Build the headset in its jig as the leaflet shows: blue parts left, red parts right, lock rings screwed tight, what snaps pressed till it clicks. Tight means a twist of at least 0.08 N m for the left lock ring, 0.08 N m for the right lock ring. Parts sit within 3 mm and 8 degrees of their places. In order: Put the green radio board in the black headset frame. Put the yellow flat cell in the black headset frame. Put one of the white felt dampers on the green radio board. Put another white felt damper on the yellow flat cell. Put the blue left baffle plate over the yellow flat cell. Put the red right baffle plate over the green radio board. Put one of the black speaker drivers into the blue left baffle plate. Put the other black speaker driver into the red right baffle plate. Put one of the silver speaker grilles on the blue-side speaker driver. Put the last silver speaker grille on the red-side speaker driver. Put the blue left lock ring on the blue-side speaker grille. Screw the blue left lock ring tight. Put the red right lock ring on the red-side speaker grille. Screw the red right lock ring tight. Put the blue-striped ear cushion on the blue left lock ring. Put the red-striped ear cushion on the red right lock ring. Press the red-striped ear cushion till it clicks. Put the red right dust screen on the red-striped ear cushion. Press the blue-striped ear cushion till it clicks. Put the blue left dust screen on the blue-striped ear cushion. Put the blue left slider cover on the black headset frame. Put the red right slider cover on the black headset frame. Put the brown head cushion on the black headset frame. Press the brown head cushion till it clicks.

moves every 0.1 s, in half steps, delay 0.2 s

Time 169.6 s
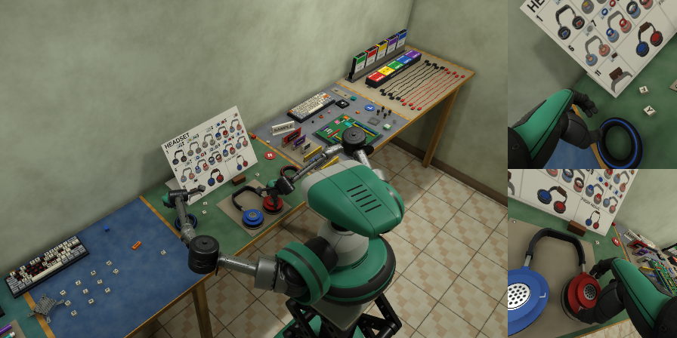C544 R518846557499600499459501591071t515503624i524589625m506590625r490541564l478539558e606773570 L417842542501600500545499411029t515475624i523431625m507431626r490460566l479461560e456779442

R502500500500394500500
R500500500500404500500e554500494
R500498500498416500500r500499501
R500498500498422500500
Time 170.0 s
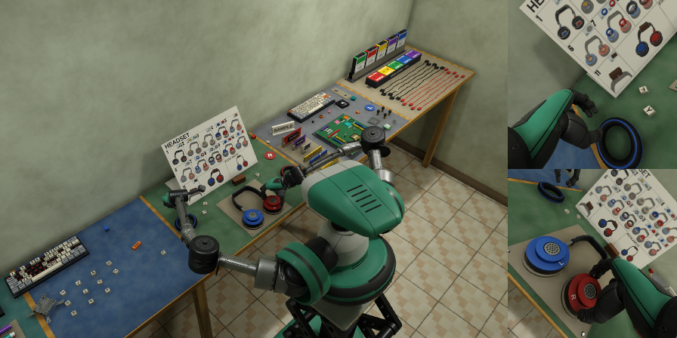C544 R518846556501600499407501537071t515503624i524589625m506590625r490541565l478539559e621774570 L417843542501600500545499411029t515475624i523431625m507431626r490460566l479461560e456779442

R500500500498424500500
R498498500498426500500e493532505
R498498500500422500500e487556509
R502500500500410500500
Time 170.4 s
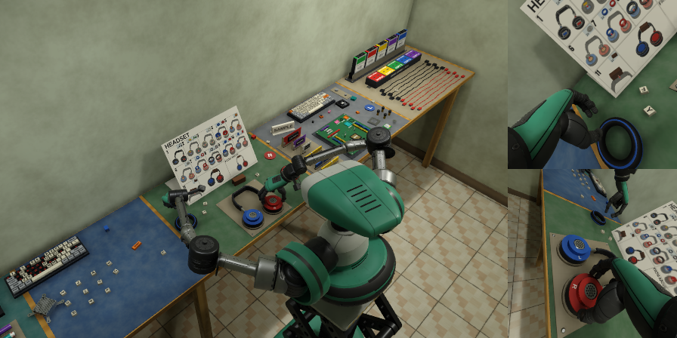C544 R518846556501600499401501483071t515503624i524589625m506590625r490540566l478539559e622777570 L417842542501600500545500411029t515475624i523431625m507431626r490460566l479461560e456779442

R502500500500396500500
R500496498498388500500
R499498496498386500500
R499498496500388500500e399510495
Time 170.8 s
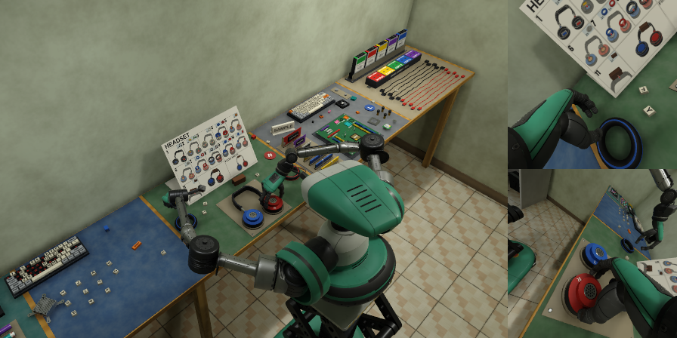C544 R518846556501600500432501426071t515503624i524589625m506590625r490540566l478539559e612786572 L417842542500600500545500411029t515475624i523431625m507431626r490460566l479461560e456779442

R500498498500388500500
R500498498500388500500e399490481
R500500500502388498500
R500498500504388497500e411484470
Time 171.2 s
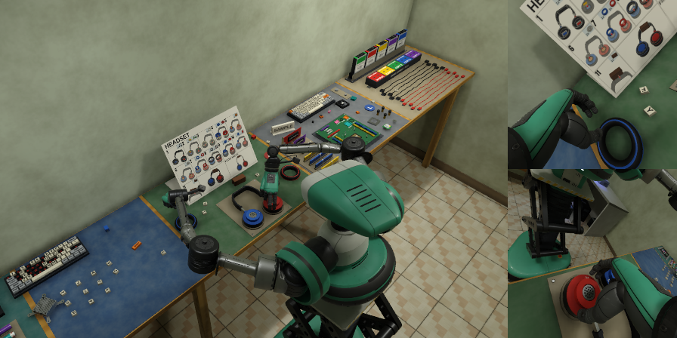C544 R518845555499600499505499400071t515503624i524589625m506590625r490540566l478539559e592787569 L417842542500600500545500411029t515475624i523431625m507431626r490460566l479461560e456779442

R500498500504388499500e423480470
R500498500502392500500e439468471
R500498500504400497500e454462474
R500498502504422497500e470468481
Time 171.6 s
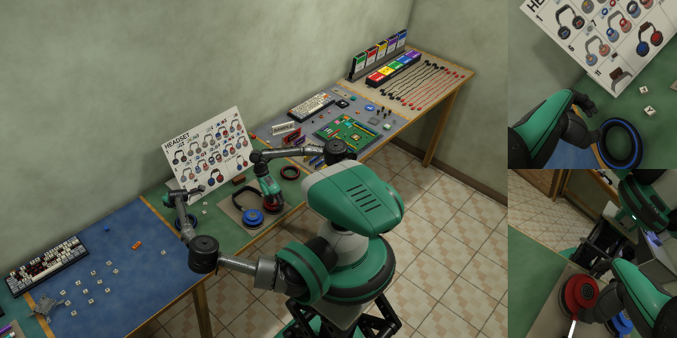C544 R518846555499600499575500434071t515503624i524589625m506590625r490540566l478539559e576783564 L417843542501600500545499411029t515475624i523431625m507431626r490460566l479461560e456779442

R500498502502448500500
R500498502502474500500
hold
hold
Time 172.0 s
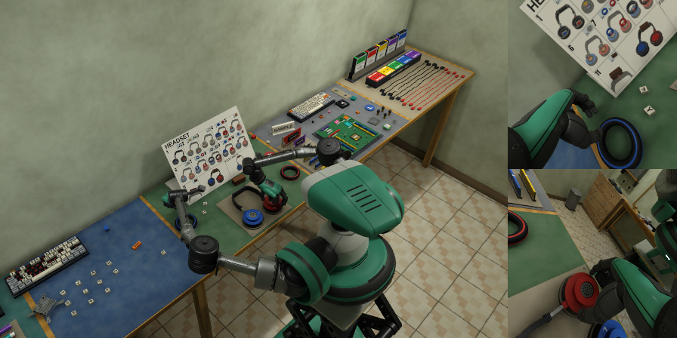C544 R518845555500600499597500477071t515503624i524589625m506590625r490540566l478539559e572779561 L417843542501600500545499411029t515475624i523431625m507431626r490460566l479461560e456779442

hold
R500500502500502500500t500505500i500494500m500495500
R503500506500504500500
R505500507500506500500t500505500i500494500m500495500
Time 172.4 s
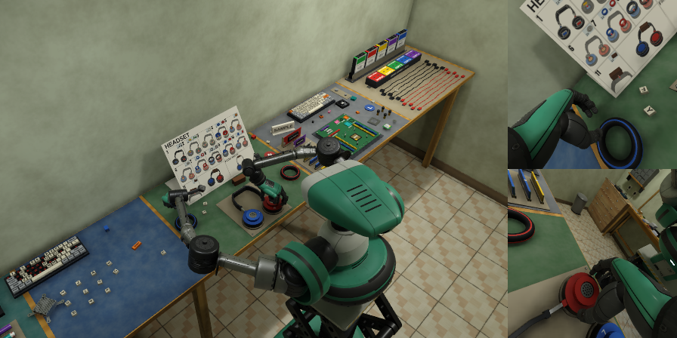C544 R518845555500600500598500478069t515504624i524588625m506589625r490540566l478539559e572779561 L417843542501600500545499411029t515475624i523431625m507431626r490460566l479461560e456779442

R504500509500506500500t500505500i500494500m500495500
R503500507i500495500m500495500
Rt500504500i500495500m500495500
Rt500499500i500495500m500495500
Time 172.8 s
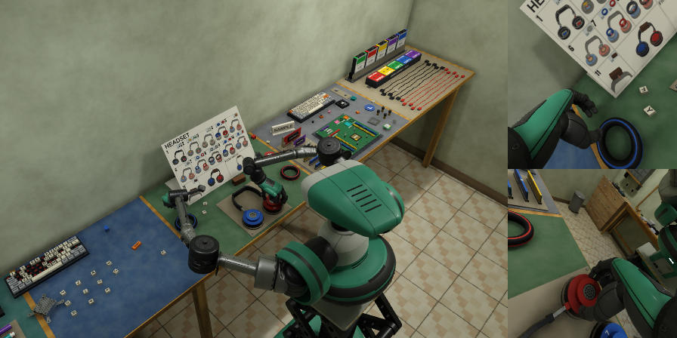C544 R518846557500600500597500475056t515510624i524580625m506582625r490540566l478539559e573780562 L417843542501600500545499411029t515475624i523431625m507431626r490460566l479461560e456779442

Ri500495500m500499500
R500500500t500504500i500499500m500499500r500500499
R500502500t501510500i499499500m500498500r500500497l501500498
R500504498500506500500t501511499m500497499
R500504498500518500500t501511499i499496500m500496499r500500497l501500497
R502504498500540500500m500495499r500500497
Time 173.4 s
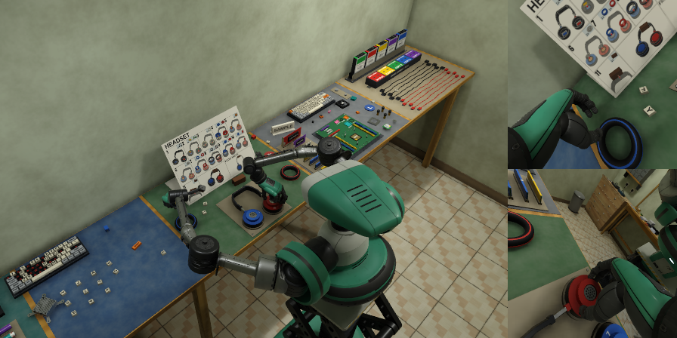C544 R519846557500600500597500475053t515511625i524578625m506580625r490540565l479539558e573780562 L417843542501600500545499411029t515475624i523431625m507431626r490460566l479461560e456779442

R504502499500568502500t500509499i500495499r500500497l500500498
R504502497500590502500r500500497l500500498
R502504498500604502500r500500497l500501498
R502502498500610500500
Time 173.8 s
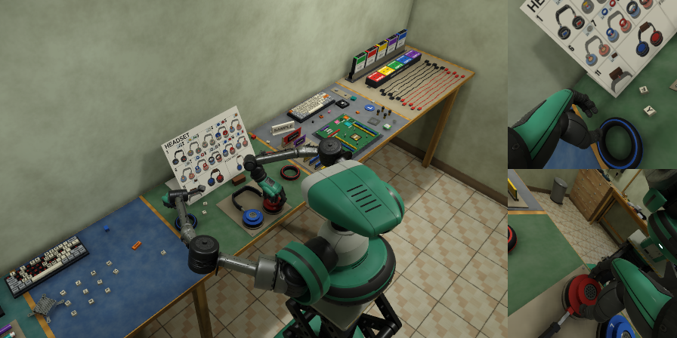C544 R519846557500600500582500443052t515512624i524577625m506580625r490540561l479540555e578783564 L417843542501600500545500411029t515475624i523431625m507431626r490460566l479461560e456779442

R501502496498610500500r500501497l500501498
R501502496498610502500
R499502496500610502500
R499504496500612502500r499501499l500501498
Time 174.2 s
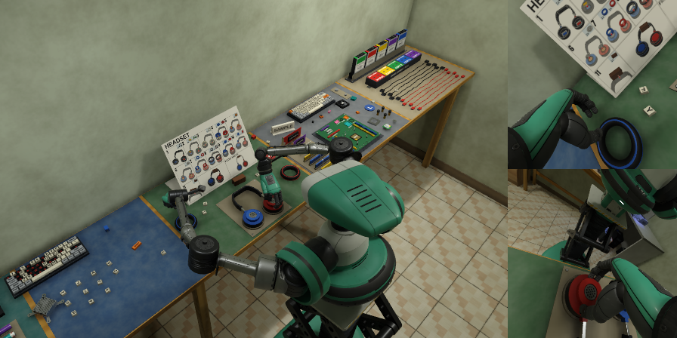C544 R519846556501600500520500402052t515511624i524577625m506579625r490540558l479541553e593786570 L417843542501600500545499411029t515475624i523431625m507431626r490460566l479461560e456779442

R500502498500612500500
R498502498500612500500
R498504498500610502500t501510500r500502499
R498502500500610502500
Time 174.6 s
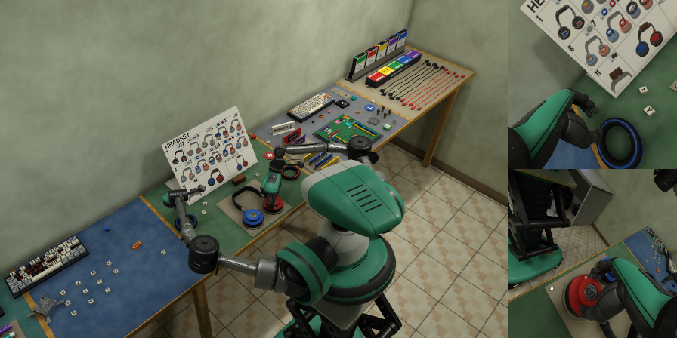C544 R518846556501600500445501416052t514511624i524577625m506579625r490541557l478542551e613786571 L417843542501600500545500411029t515475624i523431625m507431626r490460566l479461560e456779442

R498502500500610502500
R498504500502610502500
R498502500500610502500
R496502503500612502500
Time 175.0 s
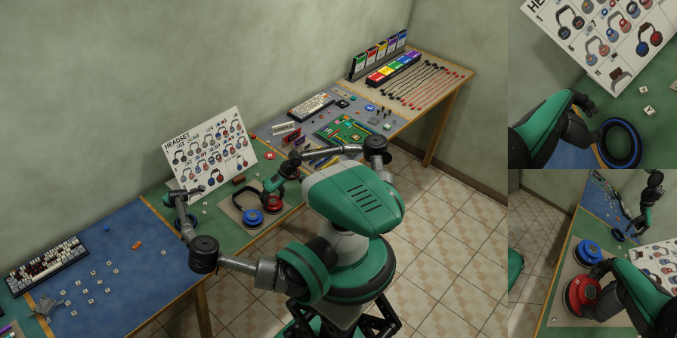C544 R518846556501600500402501478052t515512624i524577625m506580625r490543556l478542551e624782570 L417842542501600500545500411029t515475624i523431625m507431626r490460566l479461560e456779442

R496502503501614504500
R496502503503612504500
R497502505502612502500
R497500505500612502500
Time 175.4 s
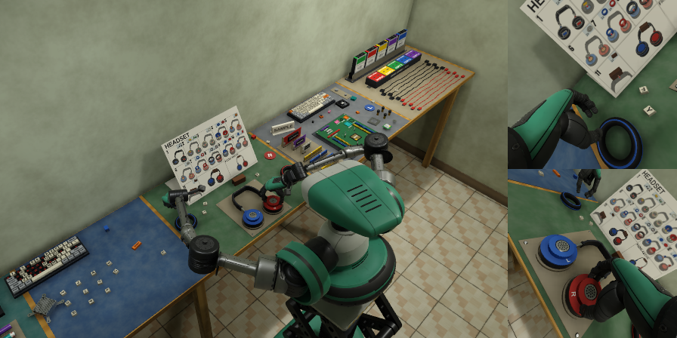C544 R518846556500600499415501553052t515512624i524577625m506580625r490543556l478542551e617783571 L417842542501600500545500411029t515475624i523431625m507431626r490460566l479461560e456779442

R499500504500612502500
R501502504502612502500
R501502504502600500500t503510499
R500502502500580500500
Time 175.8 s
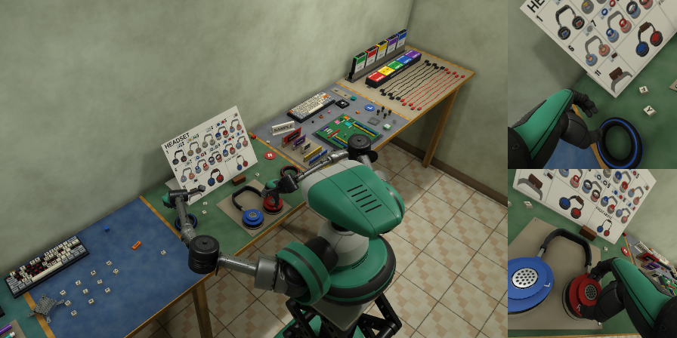C544 R517846556499600498477501597052t513511624i524577625m506580625r490543556l478542551e597787571 L417843542501600500545500411029t515475624i523431625m507431626r490460566l479461560e456779442

R502500502500552500500t505510499
hold
Rt507510500
hold
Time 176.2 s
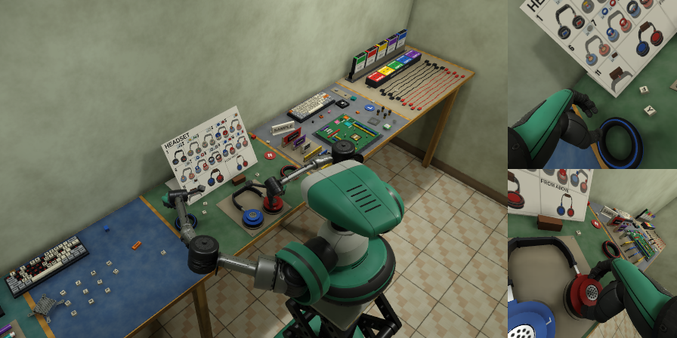C544 R517846557498600499525501597052t512511624i524576625m507580625r490543556l478542551e588790568 L417843542501600500545499411029t515475624i523431625m507431626r490460566l479461560e456779442

R500500500500502500500t507509500e496492499
Rt503505500i499499500m500498500e496488499 L502504502
R502498500t499500500i500501500m500501500 L507512503500500502500
R502496500t497499500e498486500 L511522504
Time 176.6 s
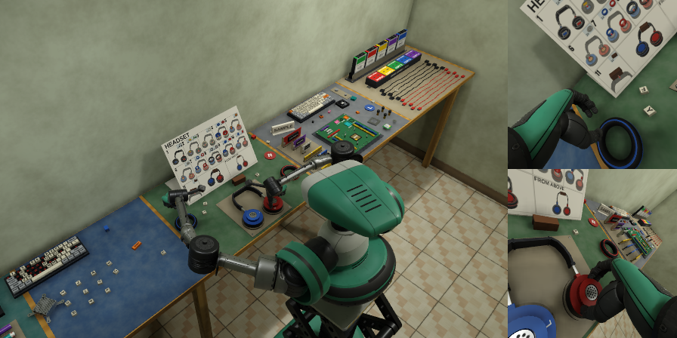C544 R517846557498600500526501597051t515512624i524576625m507580625r490543556l478542551e588789568 L417843542501600500545500411029t515475624i523431625m507431626r490460566l479461560e456779442

Rt497498500i500502500m500502500e498480500 L511530506
Rt498498500i500502500m500502500 L509530504
Rt498497499i500504500m500504500 L504528501
R502498500t500493499i500510500m500507500r500499502l500499501 L502524500
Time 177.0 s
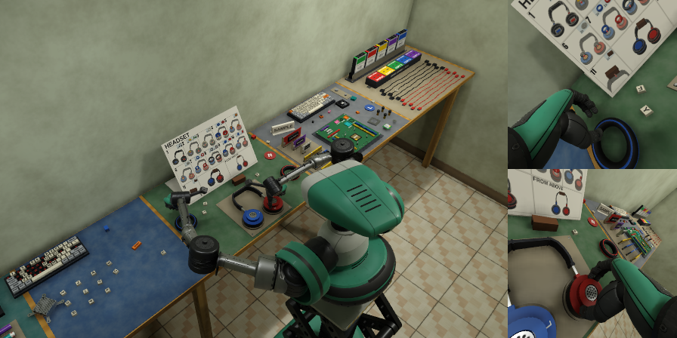C544 R517846557498600500526501596056t513509625i524578625m507582625r490543556l478542551e588786568 L419848543500600500545500411029t515475624i523431625m507431626r490460566l479461560e456781443

R500494500t501495500r500498506l501498505e498486498 L500518500
R501482504500498500500t502498500r500499505l500498504e502478500 L500512500
R504468509500494500500m499501500r500499503l501499506e511476502
R511462528500482500500i499501500r500500502e541476511
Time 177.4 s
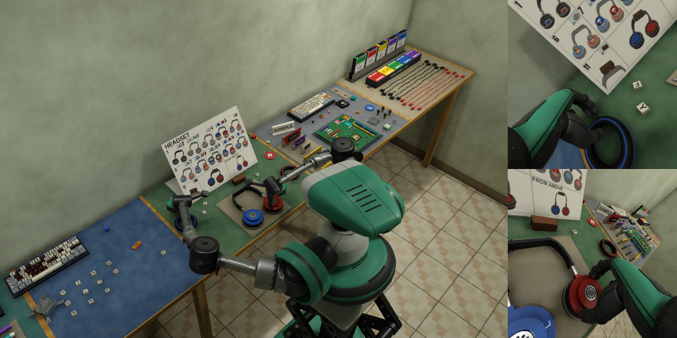C544 R517845557498600499526501596069t513503624i524587625m507588625r490541560l478540553e588784568 L419852543500600500545500411029t515475624i523431625m507431626r490460566l479461560e456782444

R519462555500464500500r500500502l501500504
R528472582500448498500r500500502l500500502
R533486602502438498500r500500502
R537494611502432500500r500500502
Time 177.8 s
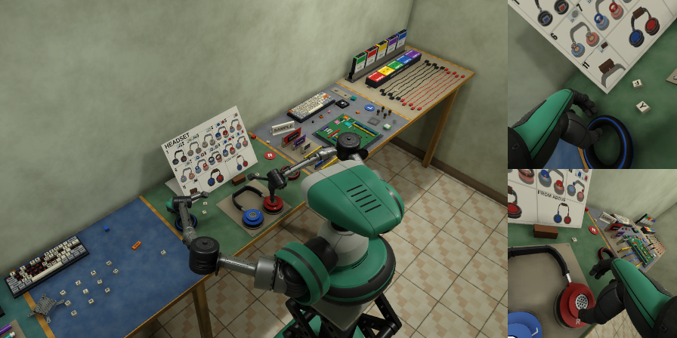C544 R520838565499600499508501600069t514505624i524588625m506589625r490541563l479539558e601779571 L419853543500600500545500411029t515475624i523431625m507431626r490460566l479461560e456783444

R538498613500430500500r500500502e624506491
R538502613500430500500e609508483
R535504611500430500500r500499501e584510482
R535512607502432500500e560512485
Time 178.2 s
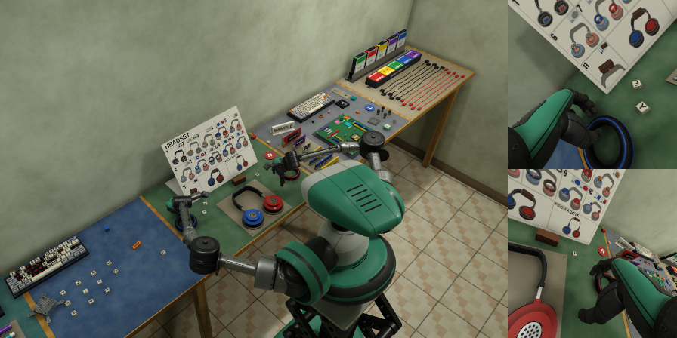C544 R527837588500600499461501592069t514505624i523589625m506589625r490541565l478539559e625780570 L419852543500600500545500411029t515475624i523431625m507431626r490460566l479461560e456783444

R531522600502436502500
R525528581500450502500
R519526555500466502500
R510518531502482502500
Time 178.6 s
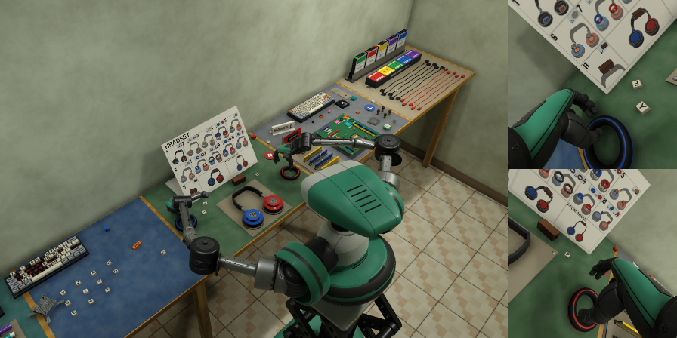C544 R534840609501600500424500565069t514505624i523589625m506589625r490540566l478539559e633783567 L419852543500600500545500411029t515475624i523431625m507431626r490460566l479461560e456783444

hold
R500500502500498500500
hold
hold
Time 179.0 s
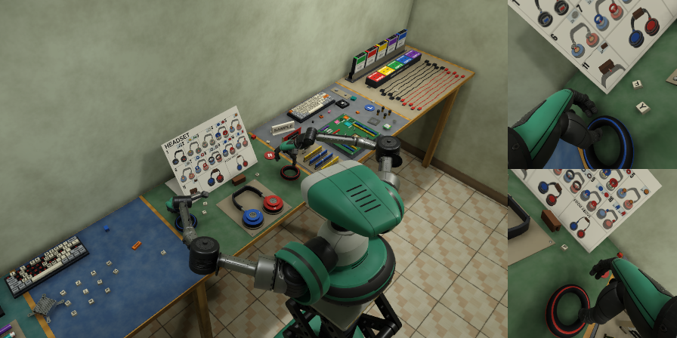C544 R535843615500600501417499556069t514505624i523589625m506589625r490540566l478539559e633784567 L419852543500600500545500411029t515475624i523431625m507431626r490460566l479461560e456783444

Rt501502501i500498501 Lm500501500
R500502498t501508501i500492501m500494500 L502502500t500495500i500505500m500506500
R498504498t501513500i500487500m500488500
R496506499m500488500 L502502500502500500500i500505500m500506500
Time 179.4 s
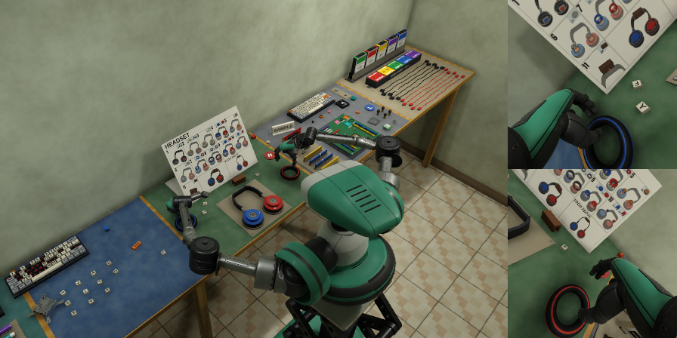C544 R535843615500600500417500555065t515507625i523586626m506588625r490540566l478539559e633784567 L419853543500600500545500411027t515474624i523432625m507432626r490460566l479461560e456783444

R496506499t500510500i500490500m500488500 Lt500496500i500505500m500506500
R495506497t500509500i500495500m500495500 Lt500496500i500505500m500506500
R495506497t500502500i500495500m500495500 Li500505500m500506500
R495506497t500503500i500497500m500496500 L500500500t500501500i500505500m500501499
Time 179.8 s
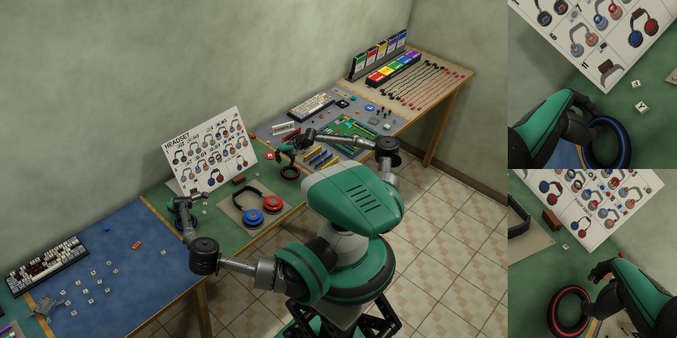C544 R535844614500600500417500556037t515520625i523573626m506573626r490540566l478539559e633784568 L419853543500600501545501411015t515469624i524439625m507440626r490460566l479461560e456783443

R496506499m500498500 Lt500497499i500501499m500503498
R496506499498498500500t500506499i500497499m500497499r500501498l500500498 Lt500492498i500502499m499504498r500500498l500500499
R496506499t500501500i500499500m500499500r500500501l500500501 Lt500492498i500500499m499503499r500500497l500500497
R496508499t500501500r500500501 Lt500494499
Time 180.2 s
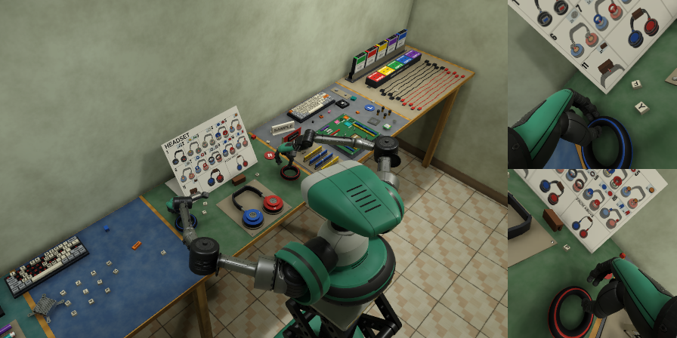C544 R534846614500600500417500555031t515524624i523569625m506570625r490540565l478539559e632785568 L419853543500600501545501411014t515470624i524441625m507441625r490460566l479461559e456783443

R496512499 L500498500m500503499r500500497l501500497
R498520498 L500494500i499502500l500499498
R498526500 L500484500r500499498
R500524500 L500462498e500480498
